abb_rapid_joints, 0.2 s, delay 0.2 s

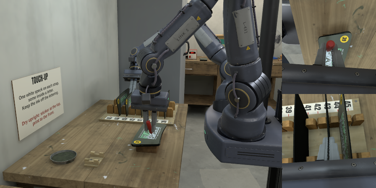R joints 6 40 -9 83 26 64 64, 533 -185 101, 0 62 -78, 100 0 0, 2. L joints -34 17 -55 119 8 47 63, 363 274 103, 2 -19 -98, 100 -3 3, 12. Torso joints 471. Base. Camera 226 1068 415, 20 -95 -24, -98 -20 -1
T_ROB_R: MoveAbsJ [6.0,40.0,-8.6,82.6,26.4,64.2,64.2], vmax, fine, tool0;
T_ROB_R: g_MoveTo 1.7;
T_ROB_L: MoveAbsJ [-33.7,17.0,-55.0,118.6,7.8,47.1,63.0], vmax, fine, tool0;
T_ROB_L: g_MoveTo 11.5;
Set_torso [470.6];
Set_base [0.0,0.0,0.0];

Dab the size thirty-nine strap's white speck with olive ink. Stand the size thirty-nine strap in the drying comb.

T_ROB_R: MoveAbsJ [6.5,40.1,-8.4,82.8,26.8,64.1,63.5], vmax, fine, tool0;
T_ROB_R: g_MoveTo 15.7;
T_ROB_L: MoveAbsJ [-33.7,17.8,-54.3,119.4,8.6,45.9,63.3], vmax, fine, tool0;
T_ROB_L: g_MoveTo 0.5;
